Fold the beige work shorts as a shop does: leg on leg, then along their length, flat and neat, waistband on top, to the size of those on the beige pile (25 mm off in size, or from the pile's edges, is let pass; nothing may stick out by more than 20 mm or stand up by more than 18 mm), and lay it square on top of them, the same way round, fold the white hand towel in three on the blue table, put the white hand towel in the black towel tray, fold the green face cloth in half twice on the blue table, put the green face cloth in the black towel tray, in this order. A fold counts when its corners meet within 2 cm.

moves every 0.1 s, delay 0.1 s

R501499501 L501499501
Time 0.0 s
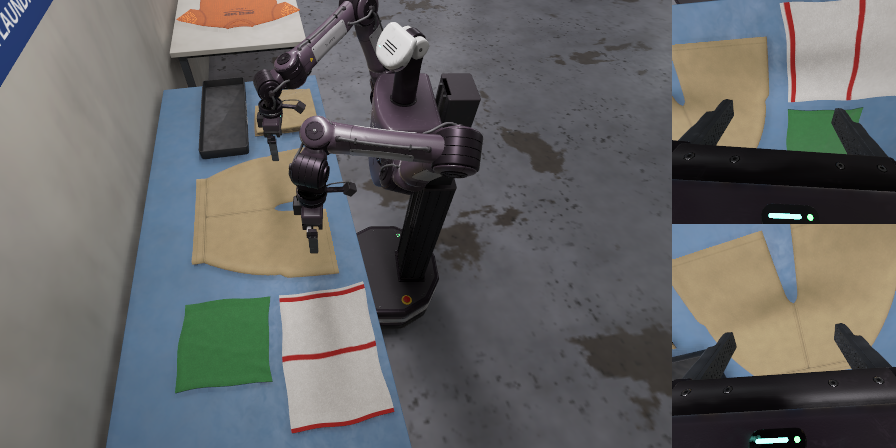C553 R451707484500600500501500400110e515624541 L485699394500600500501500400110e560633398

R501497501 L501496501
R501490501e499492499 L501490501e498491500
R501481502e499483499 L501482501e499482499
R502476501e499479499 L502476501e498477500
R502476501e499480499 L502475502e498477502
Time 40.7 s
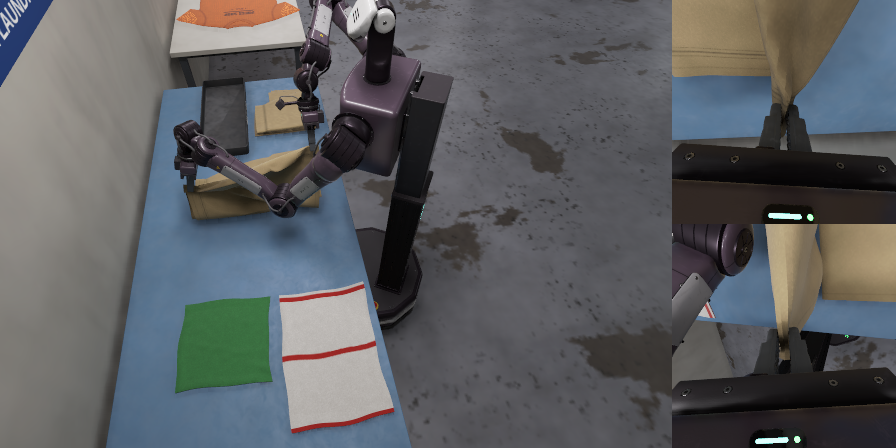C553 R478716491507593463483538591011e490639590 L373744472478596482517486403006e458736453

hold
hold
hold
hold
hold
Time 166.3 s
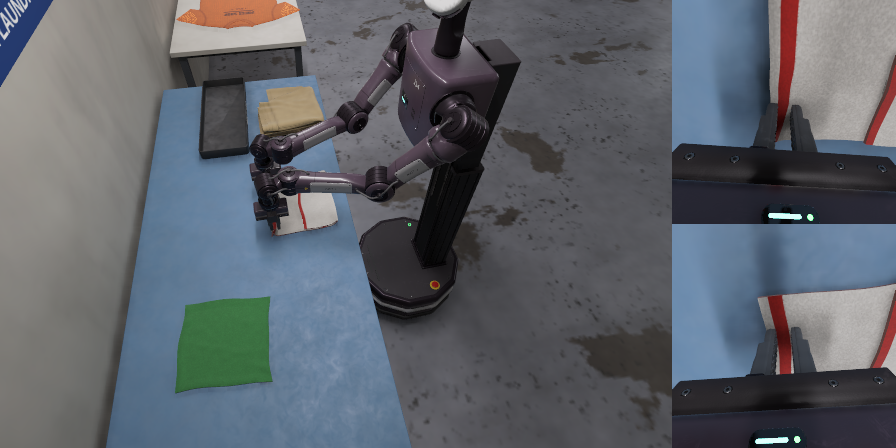C553 R434776500499600500598501521015e513715534 L444776454501600500598499521014e533719456

R502502501 L502502500
L502502500500500500496
R502502501
L502503500500500500500
R501503501
hold
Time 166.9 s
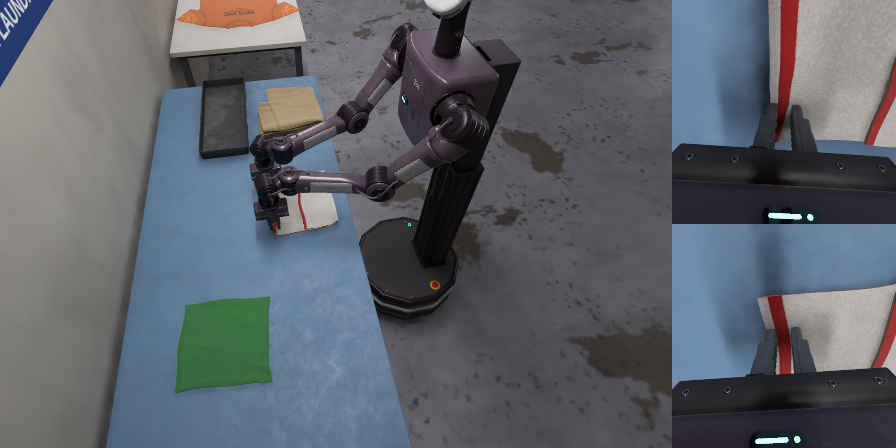C553 R434776500499600500598501521015e513715533 L444776454500600500598500521014e533719456

hold
R502502501
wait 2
R502503501500500500492 L502504500500500500494
R501503501500500500492 L502503500
R502502501500500500492
R502503501
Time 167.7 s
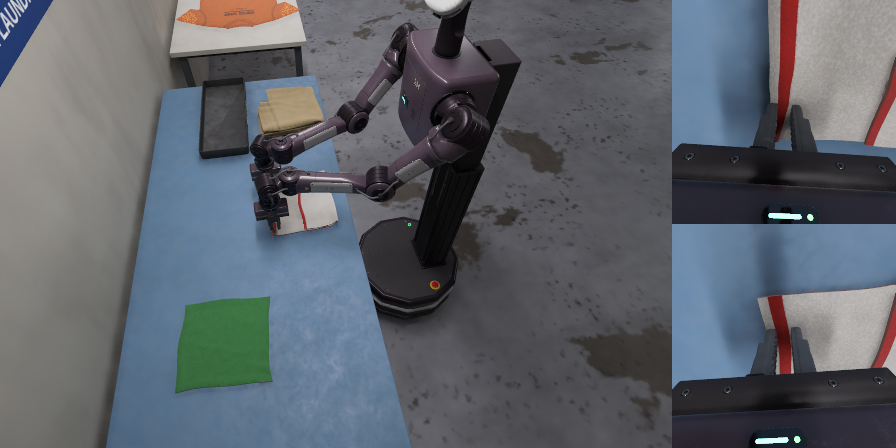C553 R434776500499600500598501521015e513715533 L444776454500600500598500521014e533719456

R501503501500500499495
R501502501500500499504
R502503501500500500497
hold
R501502501500500500497
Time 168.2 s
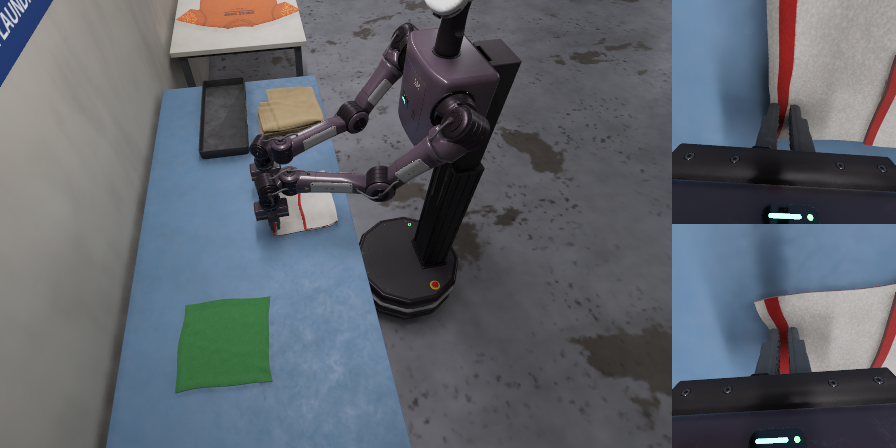C553 R434776500499600500598501521009e513715533 L444776454500600500598500521011e533719456

hold
R501503501500500500507
L501504500
hold
L501503500
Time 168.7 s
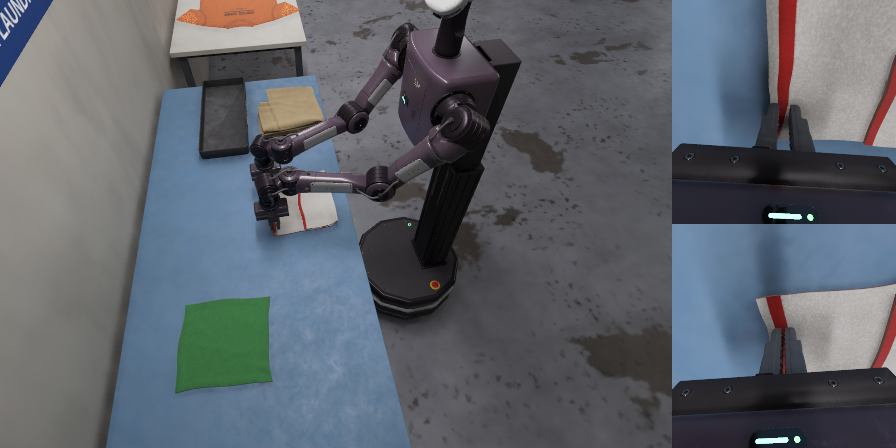C553 R434776500499600499598501521003e513715533 L444776454500600500598500521011e533719456

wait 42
R501502501500500500495 L502503500500500500495
hold
R502503501
hold
hold
